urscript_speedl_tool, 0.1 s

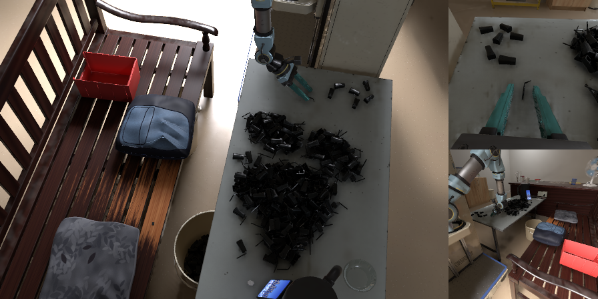R 320 1509 1107, 71 65 -27, -36 0 -93, 36. Camera 2080, 0 87 49, 100 0 0

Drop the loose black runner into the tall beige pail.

speedl(in_tool([-0.016, 0.001, 0.017, 0.00, 0.00, 0.00]), a=5)
rq_move(142)
